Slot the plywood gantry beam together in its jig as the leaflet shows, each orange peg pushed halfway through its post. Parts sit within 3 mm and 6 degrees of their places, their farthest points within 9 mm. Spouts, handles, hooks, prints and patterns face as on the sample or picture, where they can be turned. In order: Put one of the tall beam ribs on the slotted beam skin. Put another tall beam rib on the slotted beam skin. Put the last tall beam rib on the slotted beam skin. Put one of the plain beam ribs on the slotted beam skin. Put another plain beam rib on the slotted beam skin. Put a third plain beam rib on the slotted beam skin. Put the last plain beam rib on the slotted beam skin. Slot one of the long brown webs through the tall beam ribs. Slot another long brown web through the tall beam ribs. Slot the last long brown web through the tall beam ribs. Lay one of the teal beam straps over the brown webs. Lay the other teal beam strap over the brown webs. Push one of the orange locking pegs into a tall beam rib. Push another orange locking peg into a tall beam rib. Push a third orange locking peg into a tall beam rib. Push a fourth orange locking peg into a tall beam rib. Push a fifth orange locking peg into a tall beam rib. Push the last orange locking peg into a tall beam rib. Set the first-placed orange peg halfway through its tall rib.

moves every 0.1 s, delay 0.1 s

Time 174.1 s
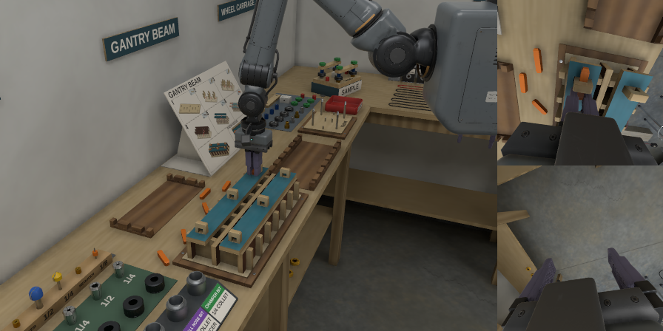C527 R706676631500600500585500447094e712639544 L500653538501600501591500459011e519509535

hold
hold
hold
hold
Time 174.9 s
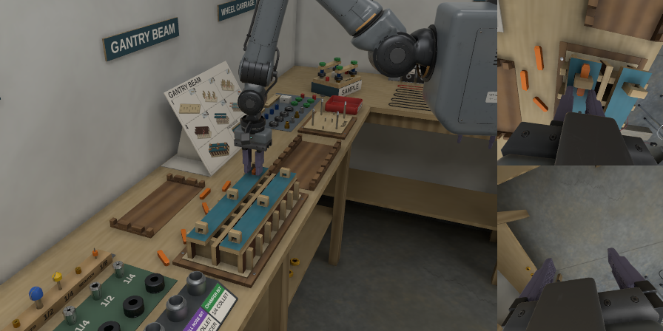C527 R706676631500600500585500447094e712639544 L500650537500600500591500459025e520508536

L500481500
L500488500
hold
hold
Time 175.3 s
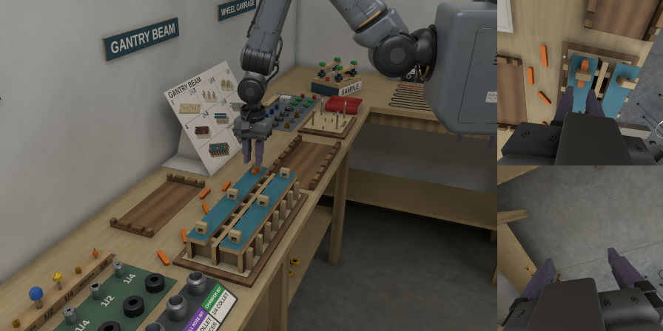C527 R706676631500600500585500447094e712639544 L500644537500600500591500459025e526502535

hold
B497501500
B489504500
B478508500
B466512500
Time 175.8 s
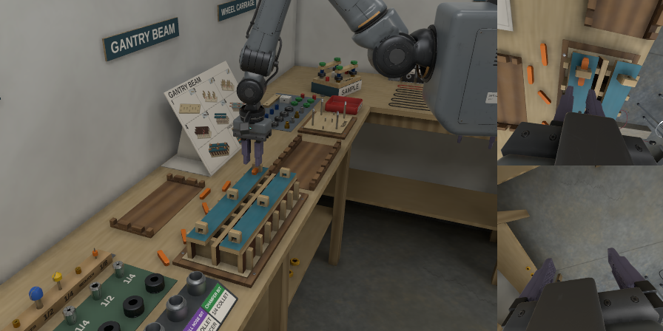C527 R705675629500600500585500447094e711639543 L499644535500600500591500459025e525502533

B456515501
B448517501
B444519500
B441521500
